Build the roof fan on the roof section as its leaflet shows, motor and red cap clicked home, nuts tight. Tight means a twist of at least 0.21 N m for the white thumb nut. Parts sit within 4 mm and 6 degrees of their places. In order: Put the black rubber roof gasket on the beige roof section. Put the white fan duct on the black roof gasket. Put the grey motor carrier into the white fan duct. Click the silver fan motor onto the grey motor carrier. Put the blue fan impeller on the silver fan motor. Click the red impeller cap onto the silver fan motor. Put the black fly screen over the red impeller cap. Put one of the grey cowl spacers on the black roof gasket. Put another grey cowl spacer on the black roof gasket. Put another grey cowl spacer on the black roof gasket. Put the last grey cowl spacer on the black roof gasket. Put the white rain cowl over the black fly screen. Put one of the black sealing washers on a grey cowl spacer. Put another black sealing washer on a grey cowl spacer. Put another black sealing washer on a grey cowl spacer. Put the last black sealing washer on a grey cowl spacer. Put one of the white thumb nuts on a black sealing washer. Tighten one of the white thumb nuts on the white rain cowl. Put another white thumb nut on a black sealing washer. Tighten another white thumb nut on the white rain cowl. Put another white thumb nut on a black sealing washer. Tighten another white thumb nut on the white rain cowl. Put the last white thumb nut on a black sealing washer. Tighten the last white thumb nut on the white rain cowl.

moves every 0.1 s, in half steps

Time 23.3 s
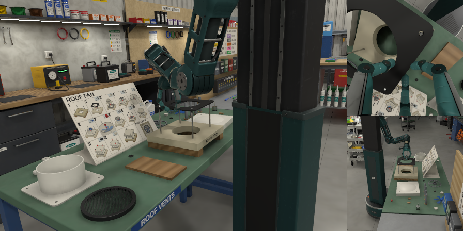C515 R494561507506599510446511416035t500466652i519511649m481511649e512523431

hold
hold
R500516500
R500534500
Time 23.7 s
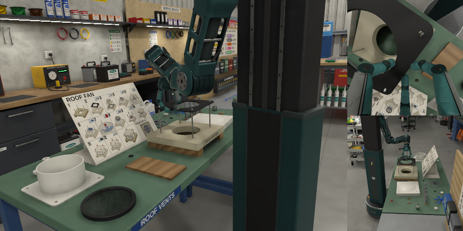C515 R494562507506599510446511416035t500466652i519511649m481511649e512523431

R502548498
R502554500500500502500
R500558500
R500558500
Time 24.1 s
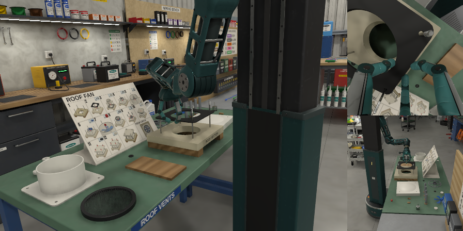C515 R494575507505599509446510416035t500466653i519511649m481511649e513524429

R500550498
R500540498
R500532500500500502500
R500524500497500504500
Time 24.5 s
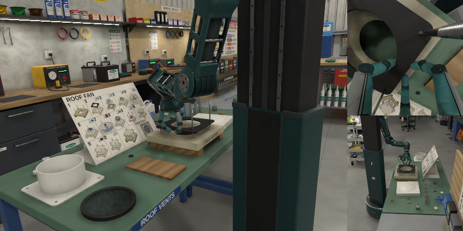C515 R494584507505599509446510416035t500466653i519511649m481511649e514524429

R502520500
R502518500498500502500i487493494m512493494
R500512500t500514495i494496497m506497497
Rt500502499i506503502m494504502
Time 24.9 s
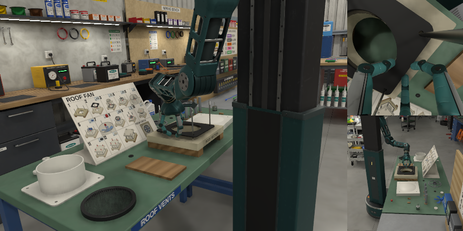C515 R494589507503600507446507416035t500466653i519511649m481511649e514524430

Rt500495500i515508503m485508503
R500498500500500500500t500493500i516509503m484509503
Rt500493500i515509502m486508502
Rt500497500i506503501m494503501
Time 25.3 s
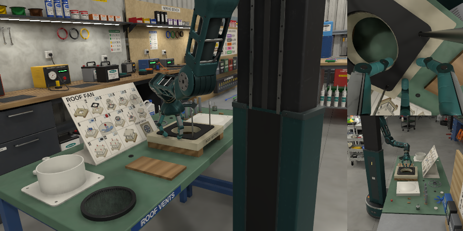C515 R494589507503600507446507416063t500460652i534520652m466520652e513524431

Rm499501500
Rt500501500i499500500
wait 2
R500480500
R500460500t500497500i502501500m498501500
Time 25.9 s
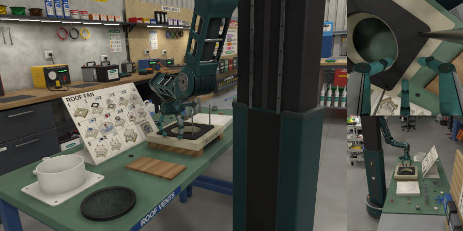C515 R494588507503600506446507416065t500459652i536521652m464521652e514524430

R496452497t500491500i507504500m493504500
R491454494500498500500t500486500i512507500m488507500
R478466486498490500500t500483500i515509500m485509500
R464480475498482500500t500482500i516509500m484509500
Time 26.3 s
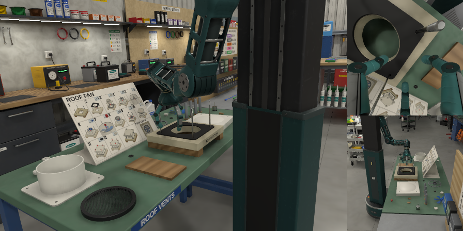C515 R492578506502600506449507414090t500446653i546526653m454526652e513524429

R449490466498474500500t500482500i517510500m484509500
R438494460498470500500t500481500i517510500m484509500
R431492455498468500500t500484500i516509500m484509500
R427492452498466502500t500483497i516509497m484509497
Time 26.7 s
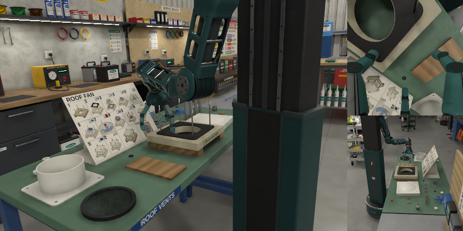C515 R479575497502600506469506405137t500423653i567538653m434538653e511525424

R426494450498464502500t500486496i513507496m487508496
R426494450498464500500t500489496
R427492452498464500500
R427492452498466502500t500498499
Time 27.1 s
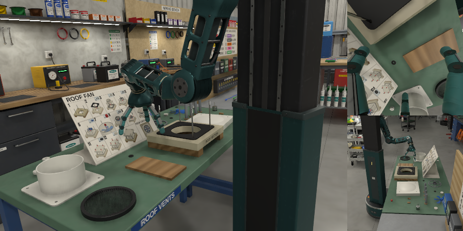C515 R462574486501600505496505400148t500408649i579545649m422545649e508526420

R429492454498468502500t500501500
R433492457498468502500
R439494458498470500500
R442494459498472500500
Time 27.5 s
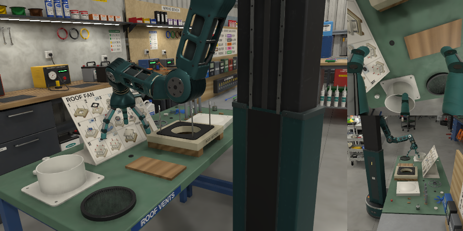C515 R449573477500600504517504402148t500409649i579546649m421545649e504525419

R442494461498474502500
R444494463498476502500
R446494464498476500500
R447492466500476500500
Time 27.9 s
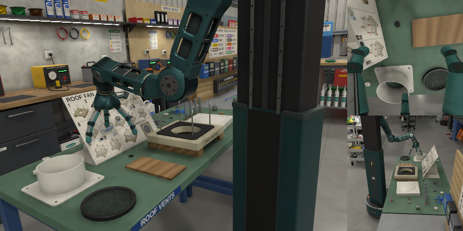C515 R436571469499600503536503407148t500409649i579546649m421545649e499523418

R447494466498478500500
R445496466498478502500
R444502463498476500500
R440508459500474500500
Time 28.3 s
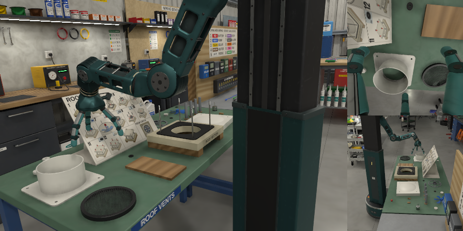C515 R423571460500600501554501416148t500409649i579546649m421545649e492520417

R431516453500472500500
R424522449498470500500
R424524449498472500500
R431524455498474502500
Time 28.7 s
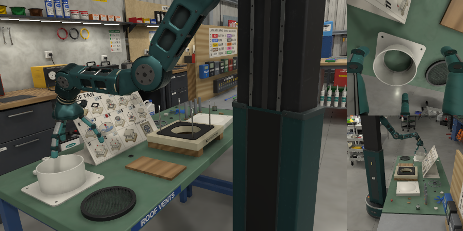C515 R407575450501600501571500430148t500409649i579546649m421545649e482514416

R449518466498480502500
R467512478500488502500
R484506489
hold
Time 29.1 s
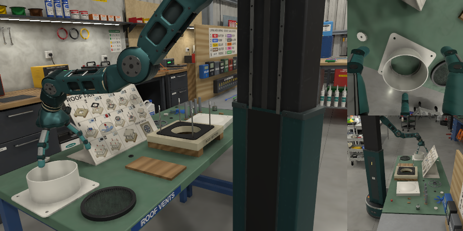C515 R398578444500600500578500438148t500409649i579546649m421545649e475509416

hold
R502500500500500500500
R500500498
R498498487
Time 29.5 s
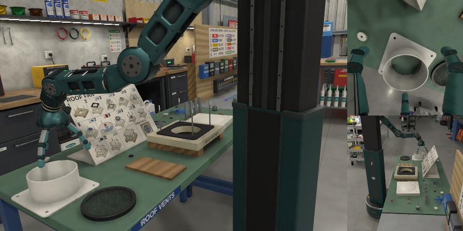C515 R398578444500600500578500438148t500409649i579546649m421545649e475510416

R496496475
R495498460
R495500452
R495502458
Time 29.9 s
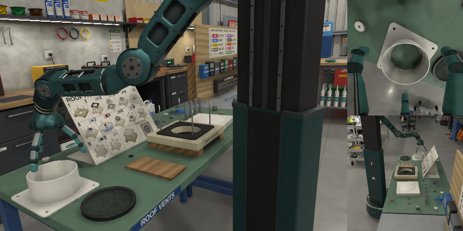C515 R397578435500600500578500438148t500409649i579546649m421545649e475510412

R497502471
R499502484498498500500
hold
hold
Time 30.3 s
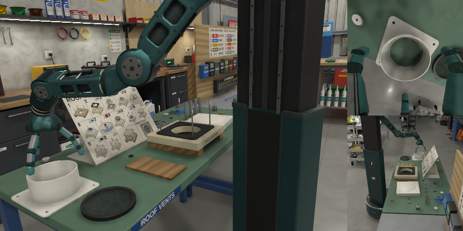C515 R397578432500600500579500438148t500409649i579546649m421545649e475511410

hold
R500514500
R500530500500502500500
R500536500
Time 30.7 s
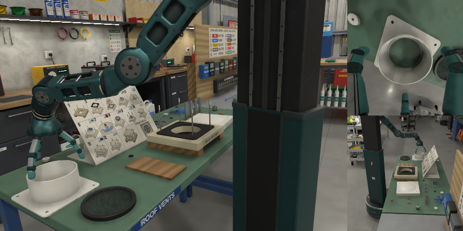C515 R397582432500600500578499438148t500409649i579546649m421545649e474510410

R500536502
R498532502
R500528500
R500516498
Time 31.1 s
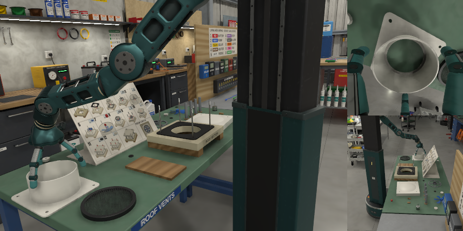C515 R397589432500600499578499438148t500409649i579546649m421545649e471507411

hold
hold
Rt500503502i496497503m503498502
Rt500509504i491495504m508496504
Rt500512503i489493503m511494503
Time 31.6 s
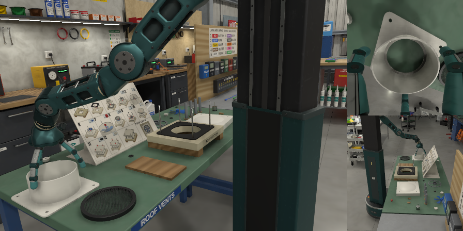C515 R397589432500600500578500438148t500412650i576544651m424544650e471507411

Rt500510502i494497501m509495502
Ri496498500m503498501
Rt500496499i497499501m503498501
Rt500506502i477487505m523487505
Rt500523505i457475503m544475503
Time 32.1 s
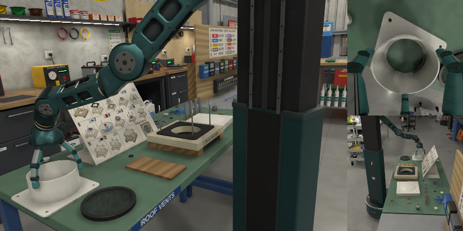C515 R397589432500600500578500438145t500419652i569540652m430540652e471507411

Rt500530505i450471500m550471500
Rt500525504i457475501m544475501
Rt500521504i462478503m539477503
Rt500518503i465480503m536479503
Rt500516503i467481503m533481503
R500496500t500513503i471483504m530483504
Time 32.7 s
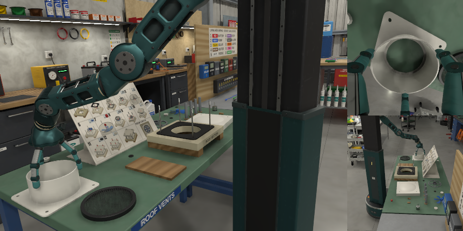C515 R397589432500600500578500438142t500420653i568539653m431540652e471507411

R500480502t500512503i473484504m528484504
R501458504t500511503i474485504m527485504
R514434515500504500500t500510502i475486504m525485504
R531420528500510500500i476486504
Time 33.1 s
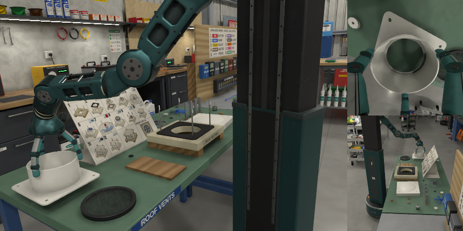C515 R399579434500600500577500436142t500419653i568539653m431540652e476511411

R545418543500516500500m525486504
R555426553500520500500i477486504
R564440561500524498500m524486504
R572452564500526498500
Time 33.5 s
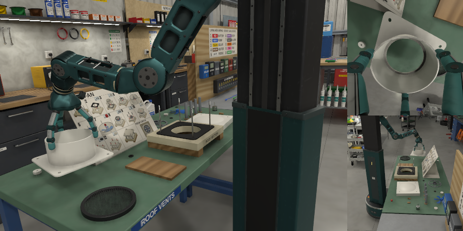C515 R411564446499600500566500425142t500420652i568539653m431540652e485517413

R578460565500526498500
R582464564500528498500t500509502i478487504m523486504
R582466562500530498500
R582466562500532498500
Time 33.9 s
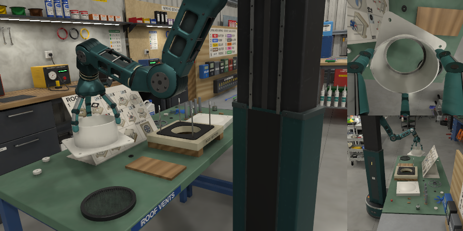C515 R429556460500600500548500412143t500419652i568539653m431540652e493521417

R583464560500532498500
R583462560500532498500
R583460560500534500500
R581460560500534500500
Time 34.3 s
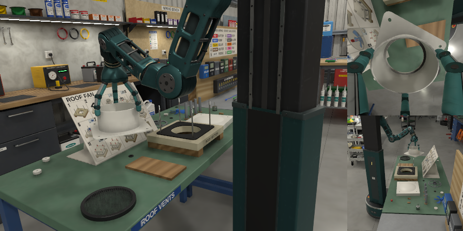C515 R445549471499600499528500404143t500419652i568539653m431540652e499522421

R578460561500534498500
R578460565500536498500
R575460569500536498500
R571458570500536498500
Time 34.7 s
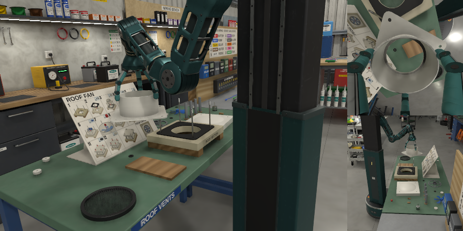C515 R464540487499600499498499400143t500419652i568539653m431540652e501521429

R571464570500534498500
R572470574502534498500
R571482576502534498500
R571492576500534500500
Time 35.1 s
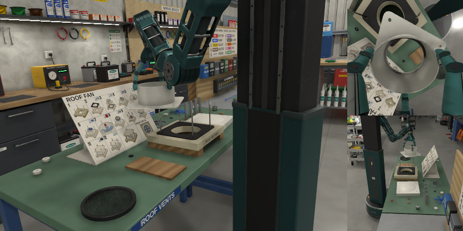C515 R478535501500600500475500403143t500419652i568539653m431540652e503516440

R576498575500532500500
R576498575502532498500
R576498571502532498500
R577498567502528500500
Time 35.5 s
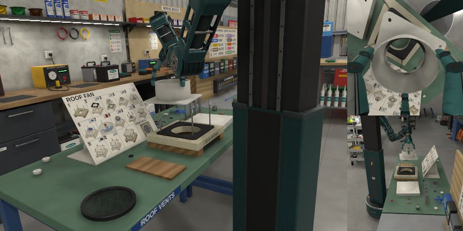C515 R497535520500600500449499414143t500419652i568539653m431540652e508511450

R567500555500524500500
R553504542500520498500
R532514524502512498500i479486504m522486504
R514520511i479486504m522486504
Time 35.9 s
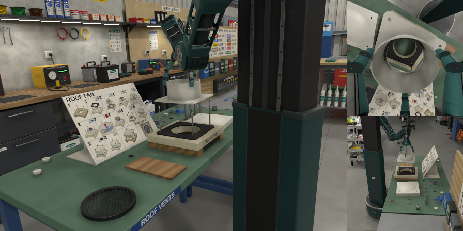C515 R507538528500600500439500421143t500419652i568539653m431540652e513508456

R504514503i479486504m522486504
Ri479486504m522486504
R500498498500500500500i479486504m522485504
Ri479486504m522485504
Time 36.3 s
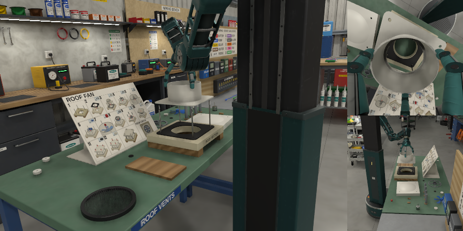C515 R507539528500600500439500421143t500419652i568539653m431540652e513508456

Ri479486504m522485504
Ri479486504m522485504
R498500498i479486504m522485504
R499504496500502500500i479486504m522485504
R499508494i479486504m522485504
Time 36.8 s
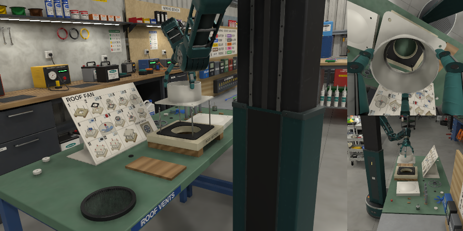C515 R507539528500600500439500421143t500419652i568539653m431540652e513508456

R499510496i479486504m522485504
R500508498502500500500i479486504m522485504
R500508500i479486504m522485504
R500508500i479486504m522485504
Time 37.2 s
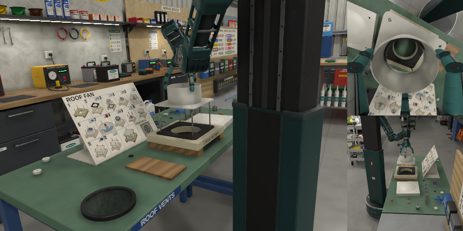C515 R507542527500600501438500421143t500419652i568539653m431540652e513510454

R500510500i479486504m522485504
R500510500i479486504m522485504
R500506498i479486504m522485504
Ri479486504m522485504
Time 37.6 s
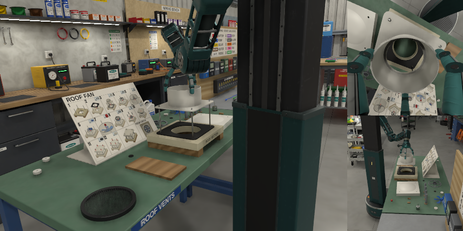C515 R507544527500600500438500421143t500419652i568539653m431540652e513510454

Ri479486504m522485504
Ri479486504m522485504
Ri479485504m522485504
R500508500i479485504m522485504
R500528500i479485504m522485504
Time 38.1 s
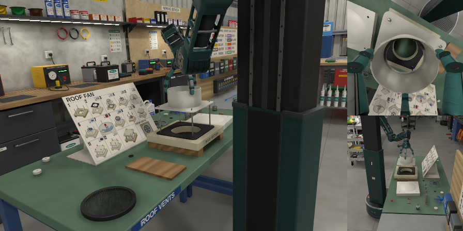C515 R507546527500600501438500421143t500419652i568539653m431540652e514510454

R500546500i479485504m522485504
R502558500i479485504m522485504
R502564500i480485504m522485504
R500566498i480485504m522485504
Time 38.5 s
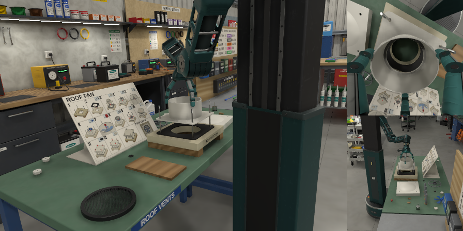C515 R507560527500600500438500421143t500419652i568539653m431540652e514513451

R500562498i480485504m522485504
R500554500500500502500i480485504m522485504
R500542500i479485504m522484504
R500530500i479485504m522484504
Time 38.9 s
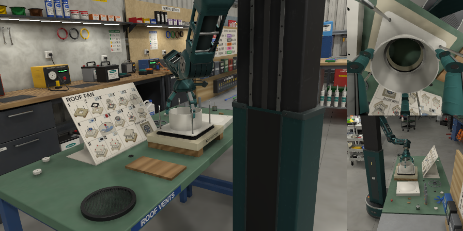C515 R507571527499600500438499421143t500419652i568539653m431540652e515513450

R500520498t500504501i490493503m511492503
Rt500501500i500500501m500500501
Rt500499500i501500500m499500500
Rt500498500i501501500m499501500
Rt500498500i501501500m499501500
Rt500497500i502501500m498501500
Rt500493498i506504498m494504498
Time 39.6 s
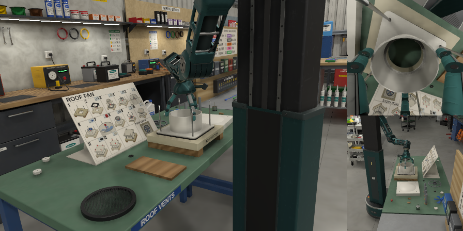C515 R507573527499600500438500421148t500416652i572541652m428542652e515513450

Rt500494498
Ri504503498
Rt500499499
hold
hold
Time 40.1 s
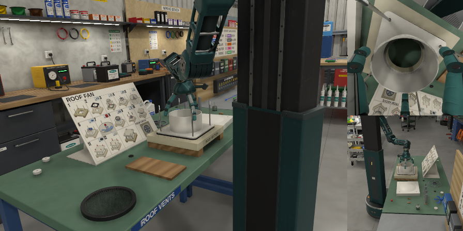C515 R507573527499600500438499421148t500411650i577545650m423545650e515514450

hold
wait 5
R500480500
R498456500t500506503i496498502m505497502
R491432492500498500500t500511503i491495502m510494502
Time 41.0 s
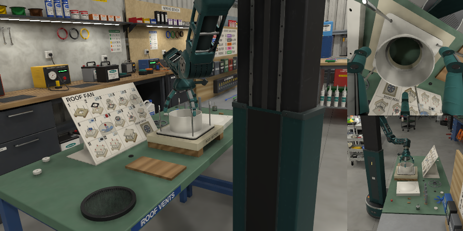C515 R506566527499600500438500421148t500413651i576544651m425543651e515514450

R483418483500494500500t500514502i488493502m512493502
R470422464500488498500t500509501
R457436447498482498500t500503500i490494500m509495500
R443466433498478500500t500501500i490494500m510494500
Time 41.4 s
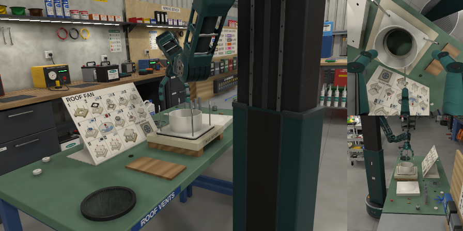C515 R499551518500600501447501415129t500424653i562536653m438536653e512516446

R437498421498474500500t500506500i490494500m510494500
R436514415498470500500t500509500i490494500m510494500
R441518414498470500500t500510500i490494500m510494500
R443520412498470500500t500508500i490494500m510494500
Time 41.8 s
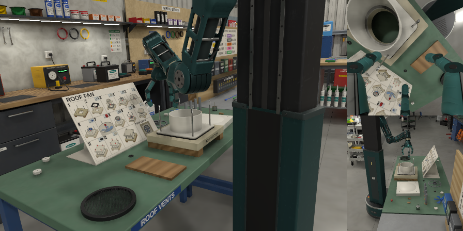C515 R487553502500600500464500407107t500433653i551530653m449530652e511522433

R447520411500470502500t500508500i490494500m510494500
R450518409500468502500t500508500i490494500m510494500
R454518408498468500500t500509500i490494500m510494500
R458518409498468500500t500510500i490494500m510494500
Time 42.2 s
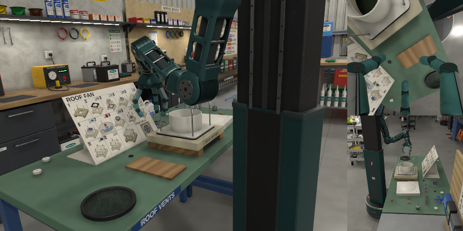C515 R475557482500600501488501401082t500443653i540523653m460523652e513527419

R463518414498468502500t500510500i490494500m510494500
R469516423498470502500t500511500i495497500m504497500
R474512432500474500500t500512500i496498500m504498500
R478510441500478500500t500512500m502499500
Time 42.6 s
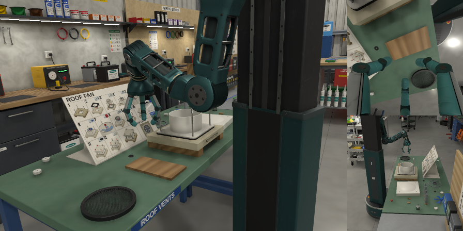C515 R467561463500600501512501401059t500458653i531518653m469518653e518529410

R481512446498478502500t500504499i494496499m506496499
R485512448498478502500t500513496i481489493m519489493
R487510449500480500500t500502500i499499500m501499500
R487508449500480500500t500511498i492496497m508495497
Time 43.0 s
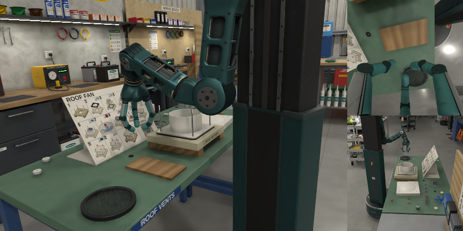C515 R464563453500600501526501404035t500468651i519511649m480511649e522530405

R487510449498480500500t500497502i510506503m490506503
R487510449498478502500t500498501
R487510447500478502500
R489512447500478500500
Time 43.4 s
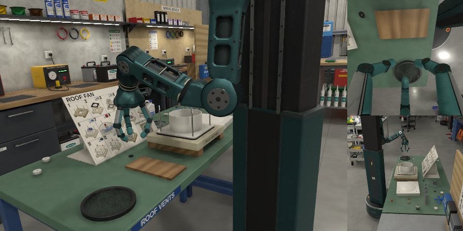C515 R462565441500600501542501409049t500466652i528516652m472516652e526530402

R492512446500476500500
R492510446498474500500
R492512446498476500500
R492512446500476500500
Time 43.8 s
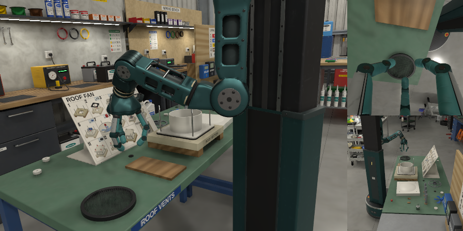C515 R459568428500600501560500420051t500466652i529517652m471517652e531530400

R494512446500474500500
R496510446498474502500
R498510447498476502500
R498510457500480500500
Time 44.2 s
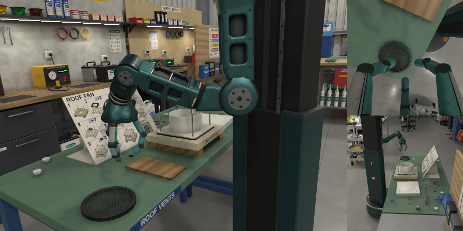C515 R458570417500600501572500431051t500466652i529517652m471517652e535530400

R498508469500484500500
R499504484
hold
hold
